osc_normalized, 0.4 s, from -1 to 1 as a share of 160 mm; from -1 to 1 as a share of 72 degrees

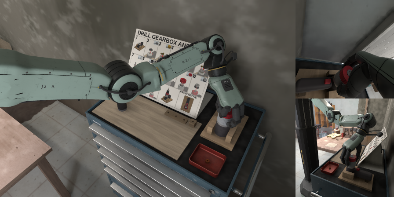R 713 -327 111, 0 0 -100, -45 -90 0, 52, tips 19 20 149, 31 91 150, 8 92 150, -14 52 67. Base. Camera 130 -502 711, 53 52 -67, 67 -74 -5

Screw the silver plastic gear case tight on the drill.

[0.001, -0.005, -0.004, -0.002, -0.002, 0.155, -0.04, 0.000, -0.020, 0.000, 0.002, 0.024, 0.000, 0.000, 0.032, 0.002, 0.000, -0.006, 0.007, 0.000, 0.000, 0.000]
